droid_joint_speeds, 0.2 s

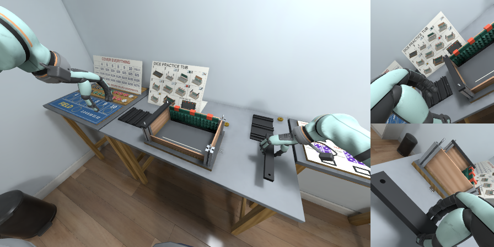R joints 54 67 -39 93 125 -80 -24, 524 -250 76, 1 0 -100, 26 97 0, 25, tips 13 20 104, 20 57 105, 6 57 105. L joints 54 103 -9 122 125 -100 75, 430 331 322, 0 0 -100, -100 0 0, 40, tips 13 -13 105, 20 -65 106, 6 -66 106. Torso joints 208. Base. Camera 169 18 517, 72 17 -67, 20 -98 -3

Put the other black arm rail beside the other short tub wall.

[0.37, -0.21, -0.16, 0.06, -0.15, -0.04, 0.45, 0.88, 0.000, 0.000, 0.000, 0.000, 0.000, 0.000, 0.000, 0.000, 0.000, 0.00, 0.00, 0.00, 0.00, 0.00, 0.00, 0.00, 0.50, 0.000, 0.000, 0.000, 0.000, 0.000, 0.000, 0.000, 0.000, 0.000, 0.000, 0.000, 0.000, 0.00]
